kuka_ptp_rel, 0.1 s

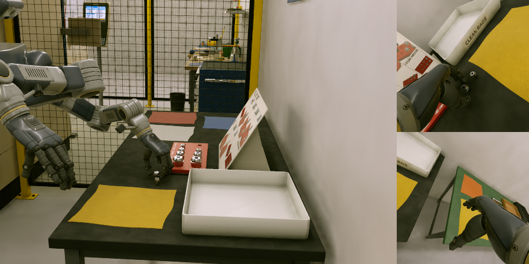R joints -19 106 69 121 -77 -98 -85, 360 -394 213, 0 0 -100, 96 -28 0, 96, tips 15 -12 123, 21 106 124, 4 106 125, -13 107 122, -28 104 102. L joints 47 58 -79 103 43 -73 28, 514 124 27, 0 0 -100, -93 37 0, 37, tips 15 -21 124, 24 -72 125, 6 -73 125, -10 -40 66, -21 -39 60. Torso joints 536. Base. Camera 721 -1202 554, -5 96 -27, 100 6 2

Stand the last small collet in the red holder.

L: GRIP(26.5)
